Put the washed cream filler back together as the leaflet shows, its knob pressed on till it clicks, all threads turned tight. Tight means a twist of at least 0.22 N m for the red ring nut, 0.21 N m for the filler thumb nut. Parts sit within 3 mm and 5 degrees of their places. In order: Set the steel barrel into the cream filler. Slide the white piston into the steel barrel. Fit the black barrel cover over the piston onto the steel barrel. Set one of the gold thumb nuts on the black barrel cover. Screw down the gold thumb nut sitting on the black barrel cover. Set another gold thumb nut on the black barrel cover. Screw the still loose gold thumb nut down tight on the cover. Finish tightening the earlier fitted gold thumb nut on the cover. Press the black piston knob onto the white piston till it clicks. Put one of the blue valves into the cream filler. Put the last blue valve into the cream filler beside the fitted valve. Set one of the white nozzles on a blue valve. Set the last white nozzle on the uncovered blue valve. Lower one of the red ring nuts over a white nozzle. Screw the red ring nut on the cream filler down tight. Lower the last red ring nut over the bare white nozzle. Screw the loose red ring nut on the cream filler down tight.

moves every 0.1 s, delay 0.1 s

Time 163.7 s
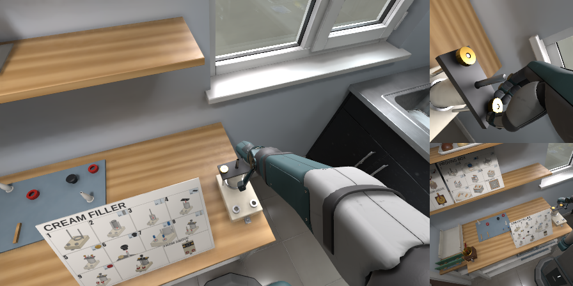C554 R527653344527595514454500589024t515528625i521567626m504567625e535542247 E572554

Rt500505499i500496499m500499500
Rt502518495i499491497m500497498
Rt503528490i499485494m501494497
Rt503528490i499484494m501493497
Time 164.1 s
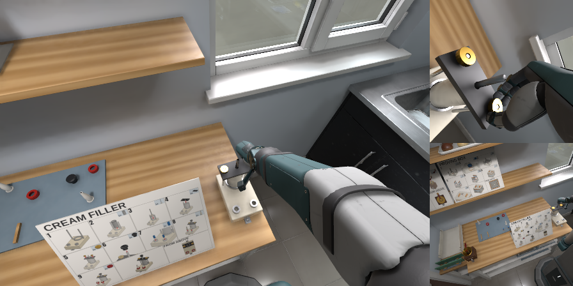C554 R527653344527595514454500589021t515528624i521564625m504564625e535542247 E572554

Rm501492497
Rm500492497
Rt503525491m500493497
Ri499485495
R501500501499506504500t503524492i499486495m500494498
R502499502495517512500t503523492
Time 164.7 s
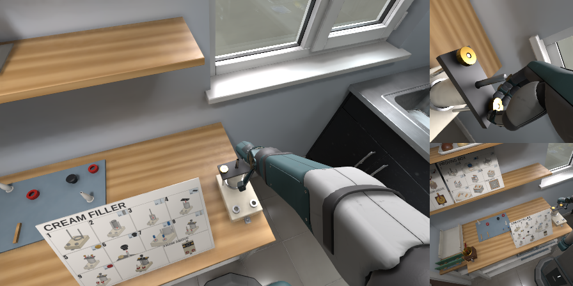C554 R527653343527595514455500589019t515529624i522564625m504564625e535542248 E572554

R504499503493526519500
R506499503495531522500i499487496
R506499502497532523500t506522493
R507500500500532523500t508522493i498488496
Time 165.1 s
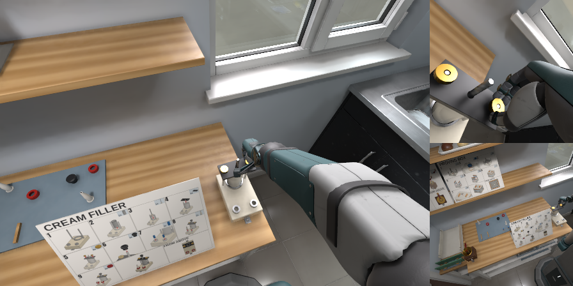C554 R527653344503600501490499600019t510530624i522564625m504564625e536543249 E572554

R506500500501526518500t510522493
R504500500501514510500t512521494
hold
Rt510521493i499489496
